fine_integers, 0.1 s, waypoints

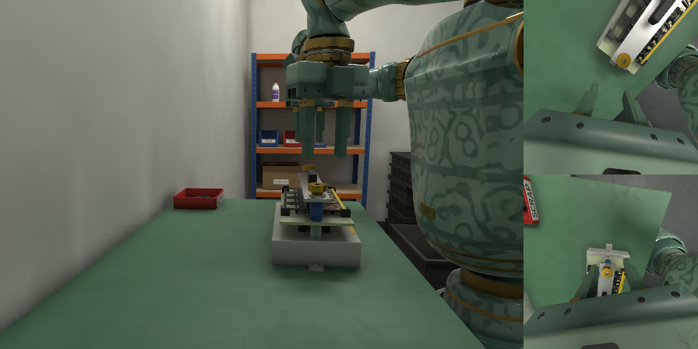R 383 -161 202, 0 0 -100, -96 -27 0, 44. L 405 164 202, 1 -1 -100, -95 -32 0, 44. Base. Camera 498 654 249, 0 -99 -17, -100 0 0
38278,-16104,20159,25060,-18942,-59,4384,40538,16418,20249,25511,-18326,134,4385,0,0,0

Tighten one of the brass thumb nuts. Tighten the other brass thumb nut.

37842,-18872,20194,27039,-15867,-175,4384,40541,19299,20278,27478,-15250,100,4385,-12,-16,-3
